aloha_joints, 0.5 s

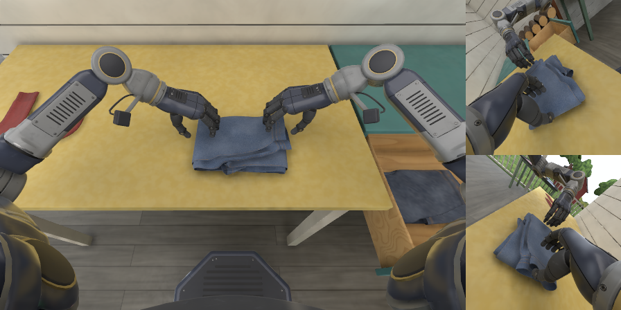R joints 56 71 -77 90 114 -75 -61, 454 -128 880, 0 25 -97, 0 97 25, 56, tips 15 12 125, 21 83 125, 4 83 125, -13 83 122, -28 85 109. L joints 49 69 -76 94 105 -74 -51, 447 88 870, 0 -16 -99, 1 99 -16, 51, tips 15 -15 125, 21 -80 125, 4 -81 125, -13 -82 122, -28 -84 109. Torso joints 467. Base. Head 0 58. Camera 102 0 1314, 53 0 -85, 0 -100 0
[0.854, 1.212, -1.334, 1.636, 1.833, -1.284, -0.899, 0.53, 0.015, -0.015, 0.125, 0.021, -0.080, 0.125, 0.004, -0.081, 0.125, -0.013, -0.082, 0.122, -0.028, -0.084, 0.109, 0.972, 1.231, -1.347, 1.578, 1.991, -1.307, -1.059, 0.58, 0.015, 0.012, 0.125, 0.021, 0.083, 0.125, 0.004, 0.083, 0.125, -0.013, 0.083, 0.122, -0.028, 0.085, 0.109, 0.467, 0.000, 0.000, 0.000, 0.000, 1.012]

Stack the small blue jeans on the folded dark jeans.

[0.857, 1.178, -1.356, 1.624, 1.808, -1.271, -0.926, 0.55, 0.015, -0.013, 0.125, 0.021, -0.081, 0.125, 0.004, -0.080, 0.125, -0.013, -0.081, 0.122, -0.028, -0.084, 0.109, 0.973, 1.216, -1.376, 1.574, 1.975, -1.290, -1.075, 0.59, 0.015, 0.012, 0.125, 0.021, 0.083, 0.125, 0.004, 0.082, 0.125, -0.013, 0.084, 0.122, -0.028, 0.084, 0.109, 0.466, 0.000, 0.000, 0.000, -0.002, 1.011]
